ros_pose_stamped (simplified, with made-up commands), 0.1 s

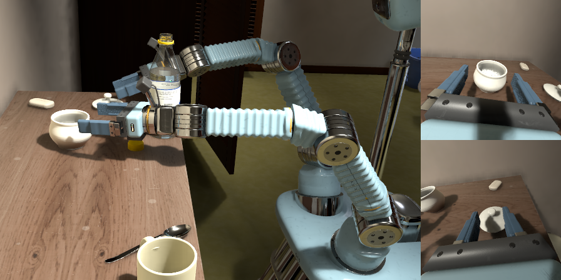R 723 -112 921, 93 10 -34, 10 -99 0, 50. L 781 148 948, 93 -36 -11, -36 -93 0, 94. Camera 731 1200 1398, -18 -88 -43, -98 17 7
right_pose: {position: {x: 0.7229, y: -0.1118, z: 0.9211}, orientation: {x: -0.819, y: -0.042, z: -0.572, w: 0.031}}
right_gripper: {position: 0.0500}
left_pose: {position: {x: 0.7812, y: 0.1477, z: 0.9484}, orientation: {x: 0.731, y: -0.134, z: 0.657, w: 0.123}}
left_gripper: {position: 0.0940}

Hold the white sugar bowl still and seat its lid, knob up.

right_pose: {position: {x: 0.7474, y: -0.1105, z: 0.9121}, orientation: {x: -0.818, y: -0.043, z: -0.573, w: 0.030}}
left_pose: {position: {x: 0.8087, y: 0.1317, z: 0.9438}, orientation: {x: 0.731, y: -0.134, z: 0.658, w: 0.123}}
